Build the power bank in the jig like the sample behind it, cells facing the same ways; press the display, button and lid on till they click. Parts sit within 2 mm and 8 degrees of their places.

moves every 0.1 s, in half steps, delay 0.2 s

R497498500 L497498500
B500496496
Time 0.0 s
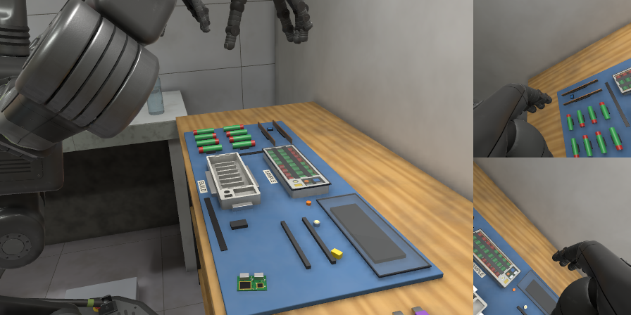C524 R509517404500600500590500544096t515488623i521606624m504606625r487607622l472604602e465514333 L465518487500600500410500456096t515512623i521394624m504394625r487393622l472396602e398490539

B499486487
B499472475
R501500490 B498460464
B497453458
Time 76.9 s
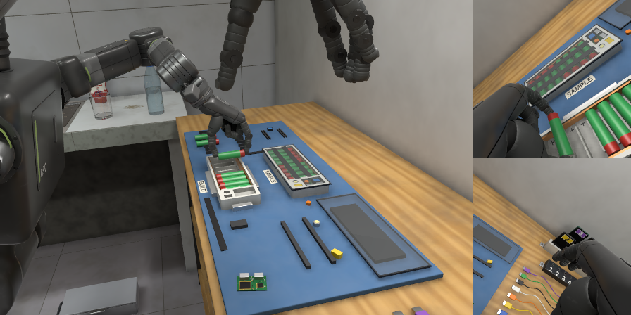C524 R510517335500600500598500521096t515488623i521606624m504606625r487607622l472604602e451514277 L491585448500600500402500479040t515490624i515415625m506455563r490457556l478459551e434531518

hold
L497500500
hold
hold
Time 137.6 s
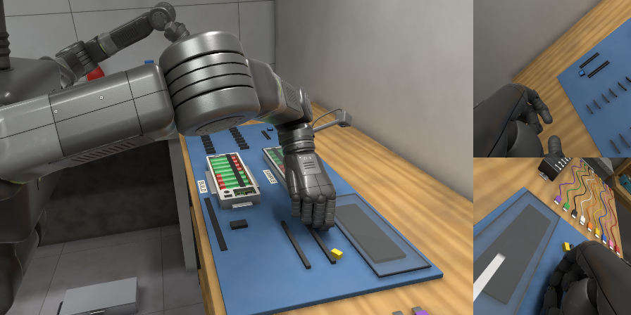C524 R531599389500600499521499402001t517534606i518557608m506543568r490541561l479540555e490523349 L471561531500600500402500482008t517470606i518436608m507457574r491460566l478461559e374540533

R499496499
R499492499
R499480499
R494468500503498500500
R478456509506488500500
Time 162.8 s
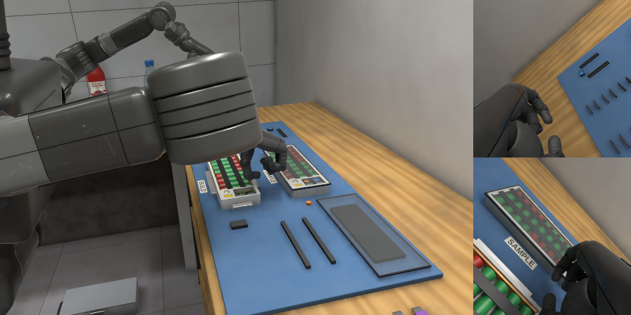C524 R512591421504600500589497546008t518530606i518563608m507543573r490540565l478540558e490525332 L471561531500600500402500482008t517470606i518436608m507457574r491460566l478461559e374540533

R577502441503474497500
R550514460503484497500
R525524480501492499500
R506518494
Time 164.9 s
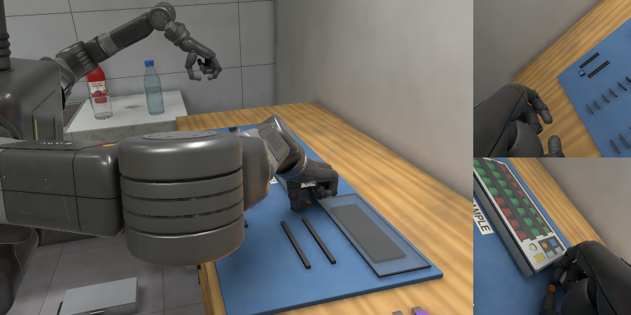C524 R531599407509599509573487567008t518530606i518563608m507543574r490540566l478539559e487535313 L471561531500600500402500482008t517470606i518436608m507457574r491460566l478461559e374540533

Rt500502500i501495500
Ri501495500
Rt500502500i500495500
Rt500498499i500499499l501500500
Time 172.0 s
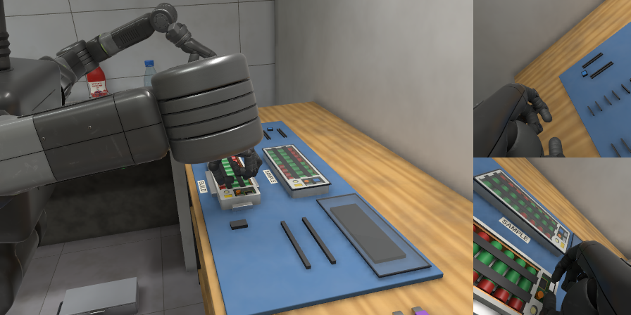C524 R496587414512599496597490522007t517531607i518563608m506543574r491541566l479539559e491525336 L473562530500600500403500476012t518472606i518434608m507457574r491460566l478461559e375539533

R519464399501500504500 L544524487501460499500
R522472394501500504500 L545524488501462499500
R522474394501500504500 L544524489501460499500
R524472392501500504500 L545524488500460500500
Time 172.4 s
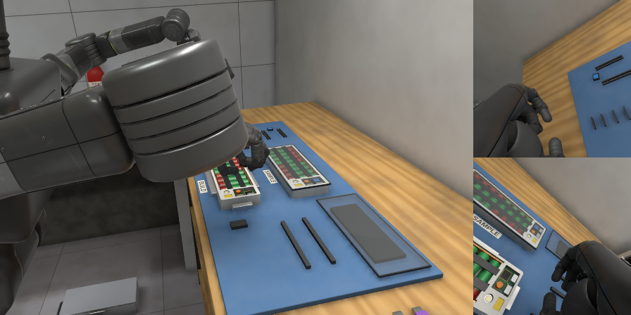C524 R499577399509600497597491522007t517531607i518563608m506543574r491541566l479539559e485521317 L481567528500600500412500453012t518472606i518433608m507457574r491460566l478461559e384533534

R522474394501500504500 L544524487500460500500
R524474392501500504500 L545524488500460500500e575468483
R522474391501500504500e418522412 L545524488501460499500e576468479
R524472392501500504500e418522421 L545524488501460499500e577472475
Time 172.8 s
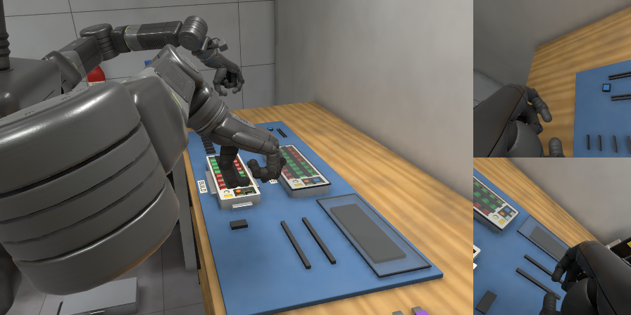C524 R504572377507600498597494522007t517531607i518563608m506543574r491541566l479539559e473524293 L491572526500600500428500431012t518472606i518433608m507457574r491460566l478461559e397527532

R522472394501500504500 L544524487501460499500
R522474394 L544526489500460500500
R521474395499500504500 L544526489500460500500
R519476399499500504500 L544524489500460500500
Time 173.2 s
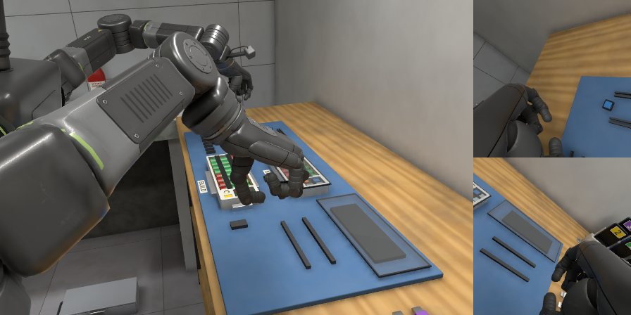C524 R509567356503600499598497522007t517531607i518563608m506543574r491541566l479539559e456529276 L500578524500600500450500413012t518472606i518433608m507457574r491460566l478461559e412521527

R518478415500500503500 L545524488500462500500
R512484439501500501500 L544524489500462500500
R505490466 L541528489501462499500
R500494486 L539532491501464499500e567514451
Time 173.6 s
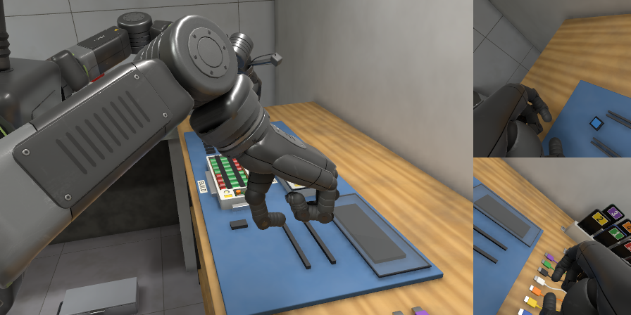C524 R513562336501600500598499522007t517531607i518563608m506543574r491541566l479539559e444535269 L509584521499600500476500403012t518472606i518433608m507457574r491460566l478461559e428522520

R500496497499500501500 L528536494500474500500
L513538498
L500530500
L496514501501500499500
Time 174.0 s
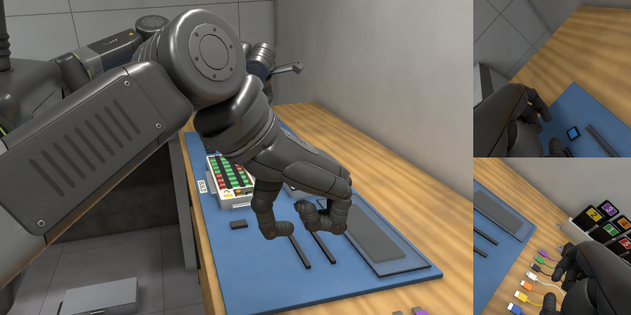C524 R514561331500600500598500522007t517531607i518563608m506543574r491541566l479539559e442536268 L517590519499600500500500400012t518472606i518433608m507457574r491460566l478461559e441525511

hold
hold
hold
hold
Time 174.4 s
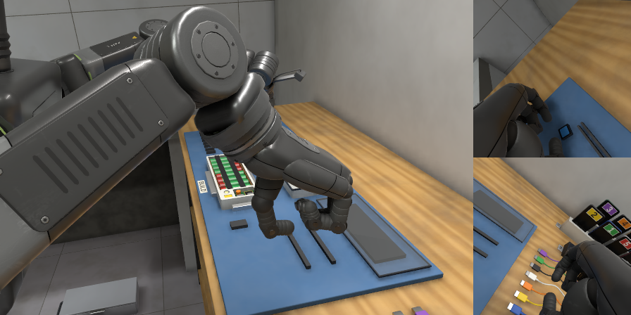C524 R514561331500600500598500522007t517531607i518563608m506543574r491541566l479539559e442536268 L518594519500600501501501400012t518472606i518433608m507457574r491460566l478461559e442527510

R497498503
R496498504 L497498503
hold
hold
hold
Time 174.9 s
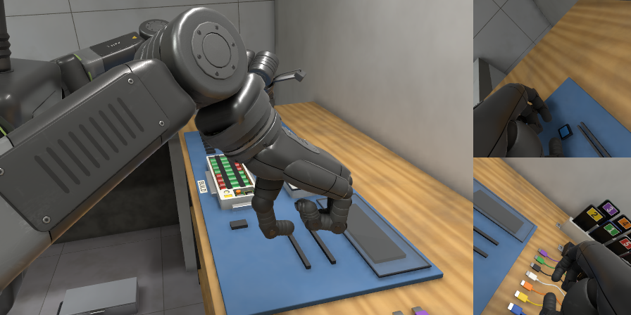C524 R514561332500600500598500522007t517531607i518563608m506543574r491541566l479539559e442536268 L518594520500600501501501400012t518472606i518433608m507457574r491460566l478461559e442527510

L506508500
L511518500499498499500
L510524498
L503522500
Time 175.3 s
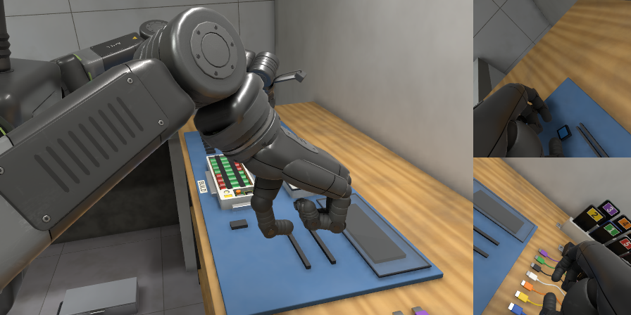C524 R514561332500600500598500522007t517531607i518563608m506543574r491541566l479539559e442536268 L518596520500600500501501400012t518472606i518433608m507457574r491460566l478461559e443527510

L499512501
L499504501
hold
hold
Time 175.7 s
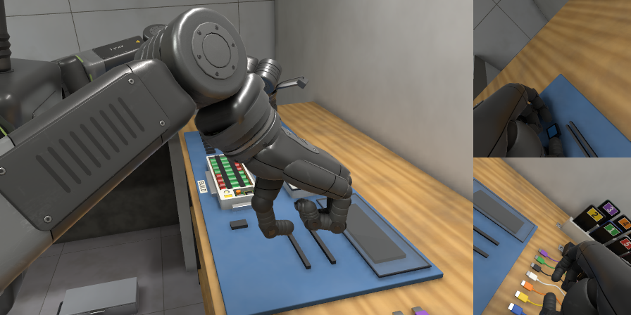C524 R514561332500600500598500522007t517531607i518563608m506543574r491541566l479539559e442536268 L520600520500600500502500400012t518472606i518433608m507457574r491460566l478461559e445530509

hold
Lt500495500i500505500
hold
Li500505500
Li501505500
Lt500499500i501505500
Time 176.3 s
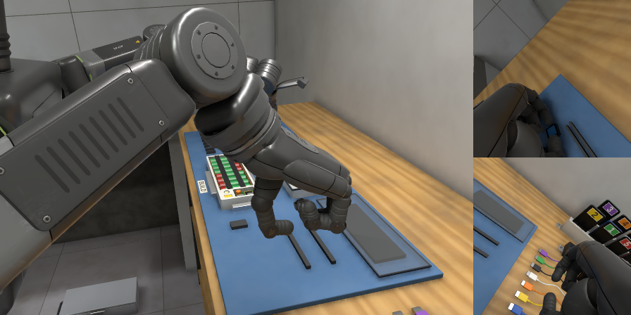C524 R514561332500600500598500522007t517531607i518563608m506543574r491541566l479539559e442536268 L520600520500600500502500400006t518468606i518438608m507457574r491460566l478461559e445530509

Li500501500
Lt500500499i500501499m500500499r500500499
Li500502498m500500497r500500497l501499498
Lt500498499i500504499
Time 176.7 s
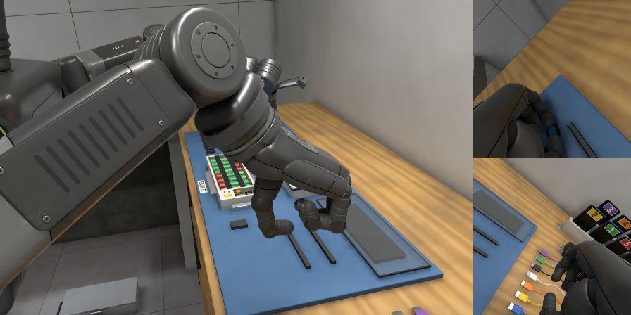C524 R514561332500600500598500522007t517531607i518563608m506543574r491541566l479539559e442536268 L520600520500600500502500400004t518468607i518440608m507457574r491460566l478461559e445530509

Lm500500497r500500497l501500497
Lm500500497r499500497l500500498
Li501503498m500500497l500500498
Lr500499498l500499498
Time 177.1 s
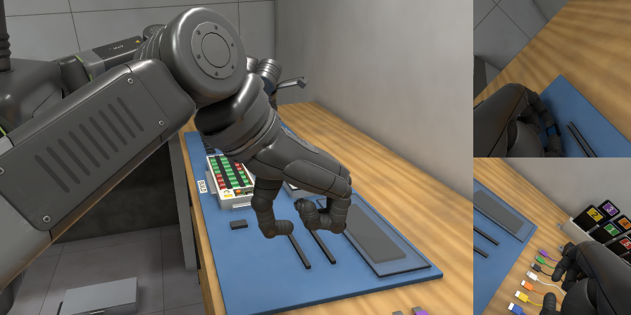C524 R514561332500600500598500522007t517531607i518563608m506543574r491541566l479539559e442536268 L520600520500600500502500400004t518468606i518441608m507457570r491460563l479460557e445530509

Lm500500498
L497498500
hold
L499496501
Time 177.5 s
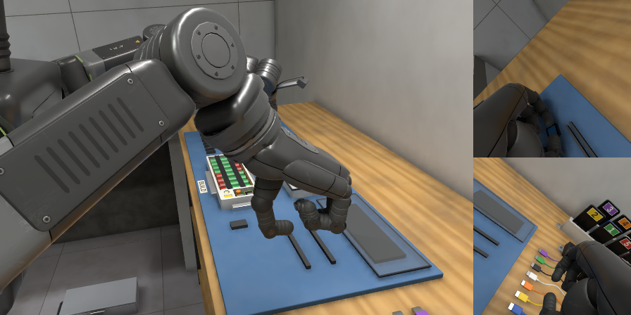C524 R514561332500600500598500522007t517531607i518563608m506543574r491541566l479539559e442536268 L520600520500600500502500400004t518467606i519441608m507456567r490459560l479459554e445530509

L499492501
L497480497
L496468487
L491460458500498500500
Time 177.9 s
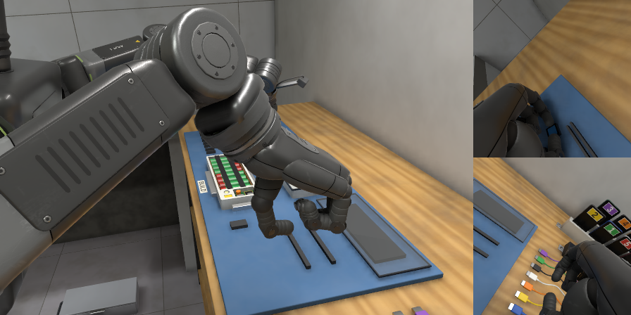C524 R514561332500600500598500522007t517531607i518563608m506543574r491541566l479539559e442536268 L520599520500600500502500400004t518467607i519441608m507456567r491459560l479459554e445530509

L485460427500496500500e507470484
L480472403500496500500e514472477
L477486391499494501500e524484470
L477496389499494501500e528492466
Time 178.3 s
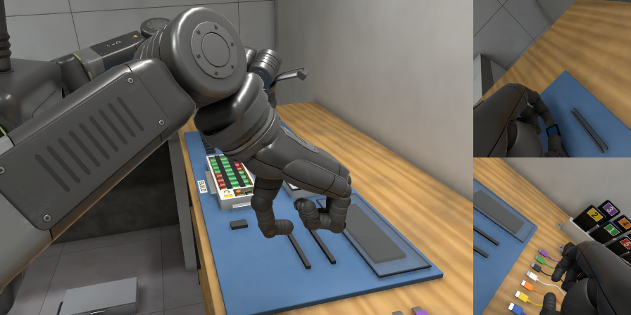C524 R514561332500600500598500522007t517531607i518563608m506543574r491541566l479539559e442536268 L518592509501600500504500400004t518467607i519441608m507456567r491459560l479459554e444526508

L478500387499494501500e532498461
L478500387500494500500e535498456
L475500387500494500500e536500451
L475498387500494500500e536498446
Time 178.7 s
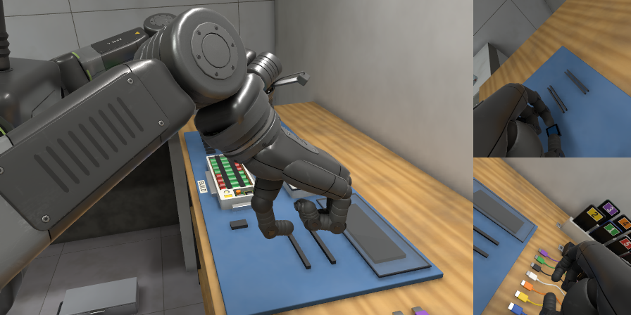C524 R514561332500600500598500522007t517531607i518563608m506543574r491541566l479539559e442536268 L514591486500600500508500400004t518467607i519441608m507456567r491459560l479459554e449523502

L477498389499494501500e536486434
L477498389499494501500e533476426
L477498389499494501500e531468413
L477498389500494500500e528478413
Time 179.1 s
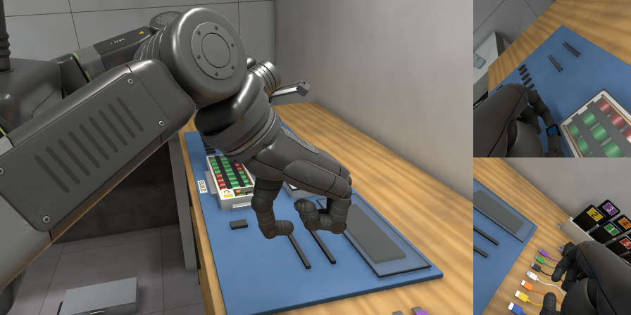C524 R514561332500600500598500522007t517531607i518563608m506543574r491541566l479539559e442536268 L509591463500600500512500401004t518467607i519441608m507456567r491459560l479459554e456522491

L478498390499494499500e528496416
L477500389497494500500e524506420
L477500391499494501500e523514419
L478498393500494500500e523534425
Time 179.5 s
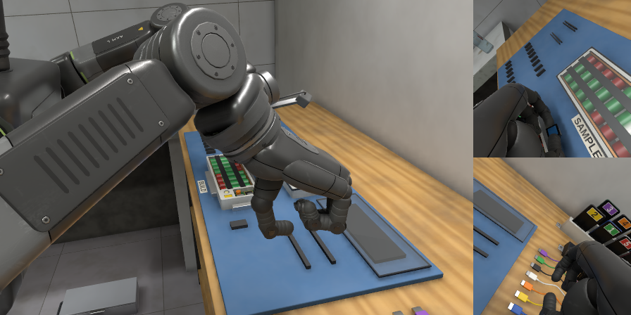C524 R514561331500600500598500522007t517531607i518563608m506543574r491541566l479539559e442536268 L505591440500600500516500401004t518467607i519441608m507456567r491459560l479459554e462517474

L478502399500496500500e523558436
L485506427e518562456
L489512459499498499500e512550473
L495510485e505530489
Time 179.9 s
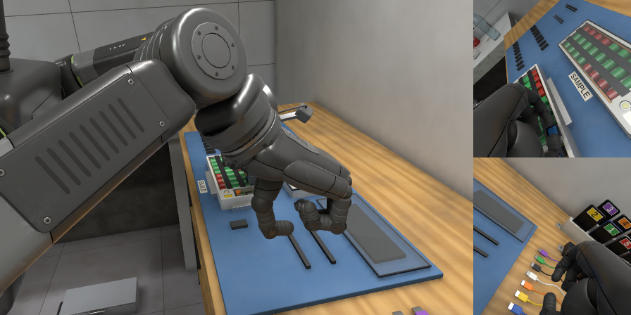C524 R514561331500600500598500522007t517531607i518563608m506543574r491541566l479539559e442536268 L501591419500600500520500402004t518467607i519441608m507456567r491459560l479459554e466524459

hold
hold
hold
hold
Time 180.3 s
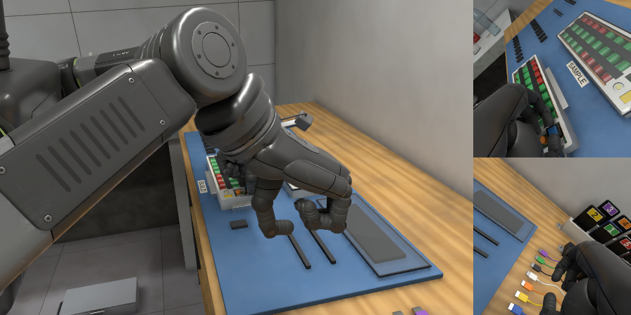C524 R514561332500600500598500522007t517531607i518563608m506543574r491541566l479539559e442535268 L500593415500600500520500402004t518467607i519441608m507456567r491459560l479459554e468530456

Le498482490
Le494460483
Le491450478
Le490454476
L496496501499498496500t501498498i500503499
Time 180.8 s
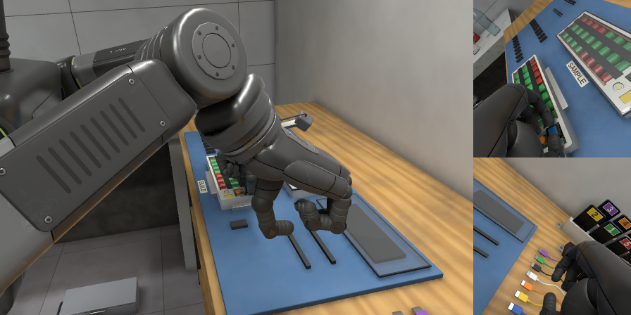C524 R514561332500600500598500522007t517531607i518563608m506543574r491541566l479539559e442536268 L500593415500600500520500402004t518467607i519441608m507456567r491459560l479459554e467527455

L496496501500496489500
L494500500498496484500e491468486
Re499500499 L496498501500496483500e478436468
L497498503501496487500e480446466
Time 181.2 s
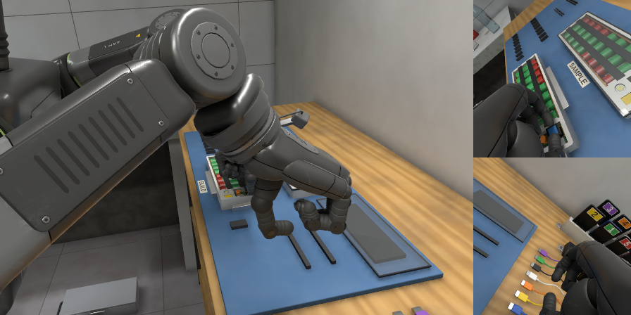C524 R514561332500600500598500522007t517531607i518563608m506543574r491541566l479539559e442535268 L500593415505600500522499402004t519467606i518440608m507456567r491459560l479459554e466520453

L496504504
hold
L500500503
hold
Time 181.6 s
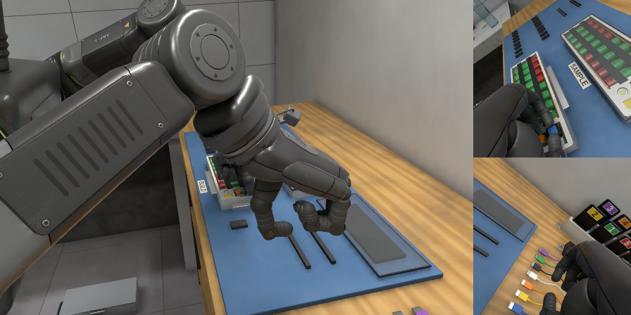C524 R514561331500600500598500522007t517531607i518563608m506543574r491541566l479539559e442536268 L500594415512599501524498403004t519467606i518441608m507456567r491459560l479459554e463511448

hold
L497498500499508499500e503506508
L497498500499516499500e506512517
L497498500500514500500
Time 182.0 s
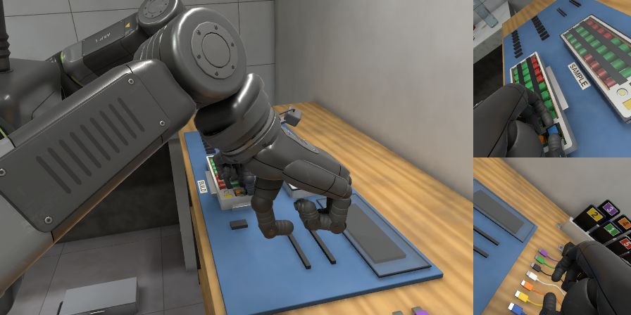C524 R514561332500600500598500522007t517531607i518563608m506543574r491541566l479539559e443536268 L500594416512599500523498403004t519467606i518440608m507456567r491459560l479459554e463511448

hold
L499498501500502500500
hold
hold
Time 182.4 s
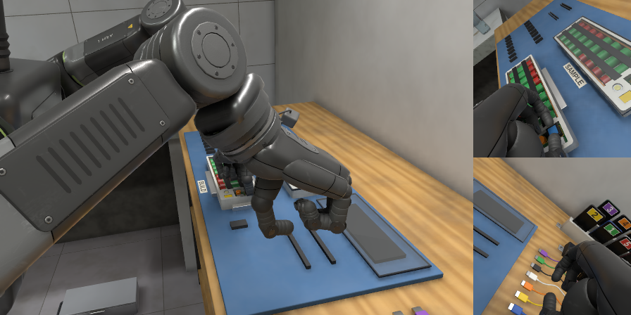C524 R514561332500600500598500522007t517531607i518563608m506543574r491541566l479539559e443536268 L500594415512599499516497401004t519467606i518440608m507456567r491459560l479459554e463513451

Lt499499499i500502499e503506503
L497496503t500499500i500501500
Lt500501500i500499500
Lt501502500i500498500e499508501
Lt500503500i499497500
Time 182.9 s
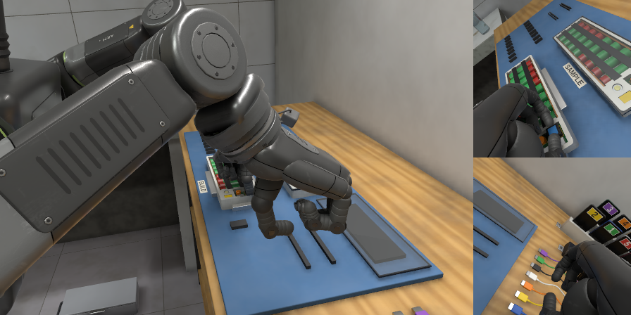C524 R514561332500600500598500522007t517531607i518563608m506543574r491541566l479539559e443536268 L500594416512599499516497401004t518467606i518440608m507456567r491459560l479459554e464513452

Lt499504500i499495500m500500503r500500502l500500502
L497492500m500500505r500501504
L497486500m499500505r500501505e502506507
L499486501m499500504r500501503l500500502
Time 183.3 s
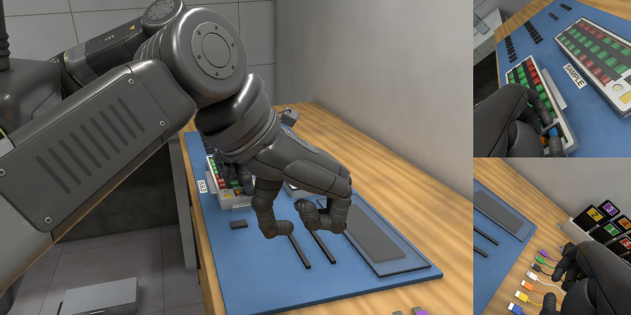C524 R514561332500600500598500522007t517531607i518563608m506543574r491541566l479539559e442536268 L500594416512599499516497401010t518471606i518436608m507457569r491459561l479460555e464514452

Lr499500502
hold
Lm500500501l500501501
hold
Rt504502501i500502501m500500501
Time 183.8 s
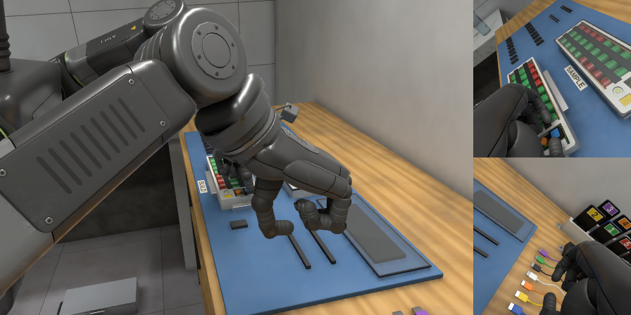C524 R514561332500600500598500522007t517531607i518563608m506543574r491541566l479539559e443536268 L500592415512599499516497401011t518472606i517434608m506457574r490460566l478460558e464514453

Rt524514502i498519509m499502517r499499507l500500501 Ll501500501
Rt542531495i498549508m498527544r498506532l499500516
Rt542546482i505567493m498578544r494547553l492521540
Rt522553470i508554484m499605508r493592533l483564536 Ll500501501
Rt499545470i509531481r492591502l481579510
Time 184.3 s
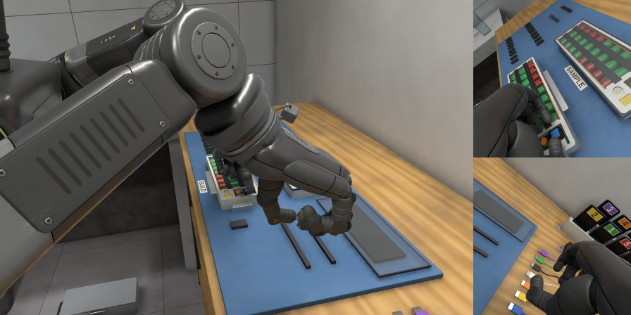C524 R514561332500600500598500522011t551550608i515598619m505555608r490541587l478538569e443536268 L500592415512599499516497401011t518472606i517434608m506457574r490460566l479460559e464514453

Rt488528481i506512490r499554482l487560486
Rt493510492i502501500m500507494l497521488
Rt496494505i495478518m500484511r502495503l500505495
Rt494479512i491445529m500430519r502457517l502482511
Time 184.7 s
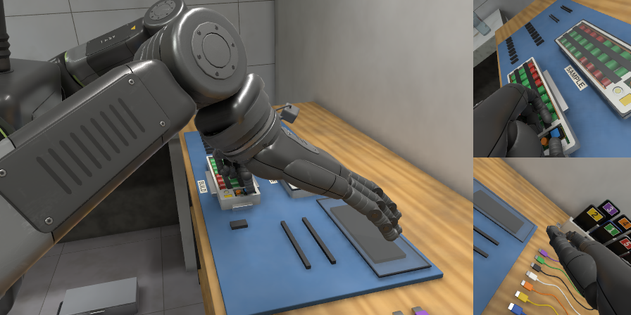C524 R514561332500600500598500522029t560602575i526642599m504651604r482637605l459618590e443536268 L500592415512599499516497401011t518472606i517434608m506457574r490460566l478461560e464514453

Rt484465513i492420522m501400487r505414498l511440509
Rt472456503i497435508m502418460r506415461l517423482
Rt472463495i501461498m501463457r506449451l514443462
Rt481476494i501489498m501492479r502486467l509480465
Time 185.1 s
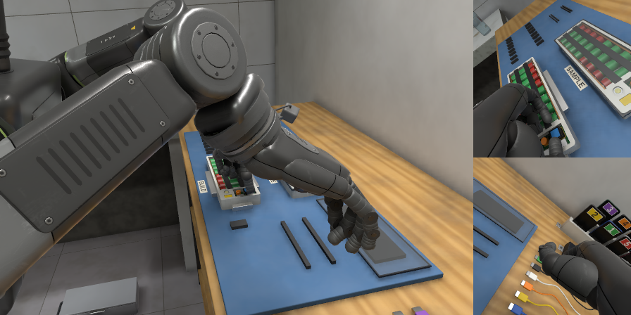C524 R514561332500600500598500522000t547577587i516576629m505562611r486569615l467577603e443536268 L500592415512599499516497401011t518472606i517434608m506457574r490460566l478461560e464514453

Rt491490497i500496499m501498493l503498485
Rt496497497i500496499m501500495r500500494l501500494
R496500510m500500496r500501495l500500496 L497490500
R493504527t498498499i500497499e509488506 L497476503e504506510
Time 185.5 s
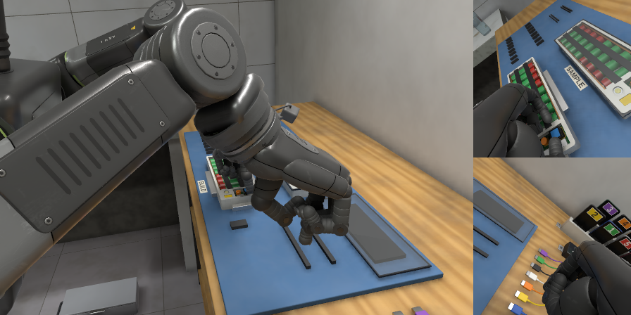C524 R514561332500600500598500522000t524546582i517552626m506543578r490539570l477539563e443536268 L500592415512599499516497401011t518472606i517434608m506457574r490460566l478461560e464514453

R488510553t499499499 L495456514500504500500e503512531
R484516582t498499499 L491438533500510500500e497504558
R481524604 L485436558501516501500e479464565
R478528612t499500499 L479450582503524503500e459430569
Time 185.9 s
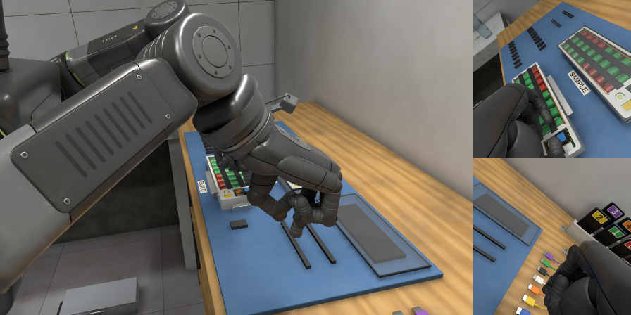C524 R513563338500600500598500522000t522544581i517548625m506544575r490540566l477539560e445534269 L500586417512599499514497401011t518472606i517434608m506457574r490460566l478461560e464515456

R477526614 L472464598503530503500e449430579
R477530614 L468474605501532504500e447456599
R479526616 L469474607501532504500e442472606
R479526614 L471474605501532504500
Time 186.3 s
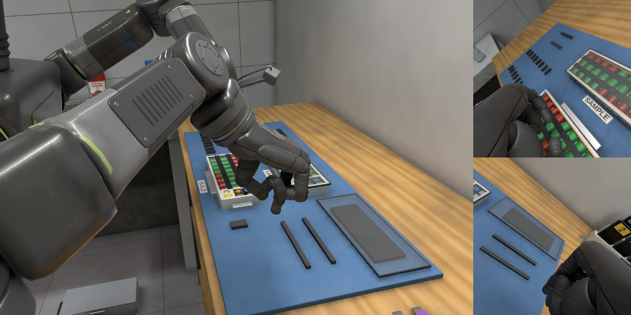C524 R509569361500600500598500522000t521544580i517548625m506544574r490540566l477539560e459528278 L495577433510599498496499400011t518472606i517434608m506457574r490460566l478461560e457505471

R478528612 L471476605504534504500
R477526614 L471474605504534504500
R478528615 L471476605503532503500e411504601
R479528614 L471476605503532503500e403510595
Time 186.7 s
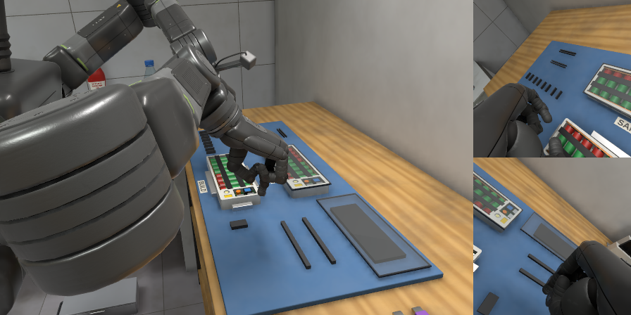C524 R505575384500600499598500522000t521544580i517548625m506544574r490540566l477539560e475523296 L490572455507600498473500404011t518472606i517434608m506457574r490460566l478461560e444501494

R479530611 L471476605503532503500e396526594
R479530602 L469476604503532503500e394548590
R484534577 L471476605504532504500e388554581
R492536540501502499500 L472474604504534504500e384556569
